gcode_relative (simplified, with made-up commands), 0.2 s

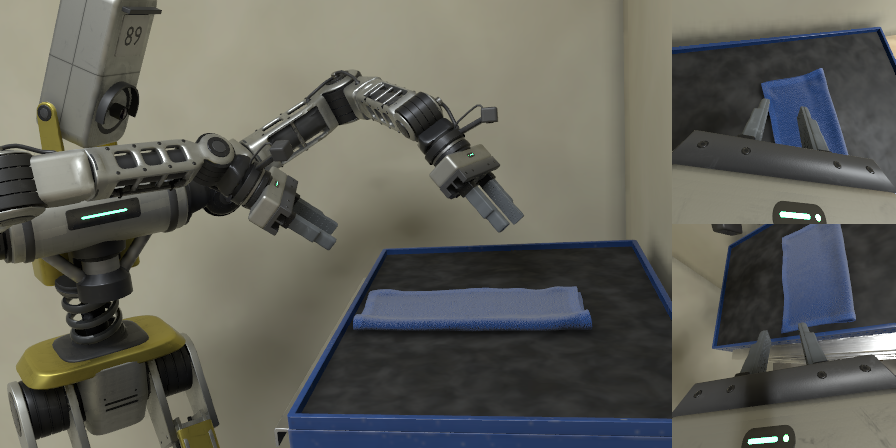R 362 262 1083, 33 70 -63, 78 -58 -24, 40. L 524 478 1085, 63 23 -74, 35 -94 0, 40. Camera 1356 -325 1364, -83 51 -23, 54 84 -10

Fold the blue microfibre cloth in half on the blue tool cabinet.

T1 G91 G1 X-2.7 Y-13.4 Z6.5
T2 G91 G1 X-5.6 Y-8.3 Z5.5
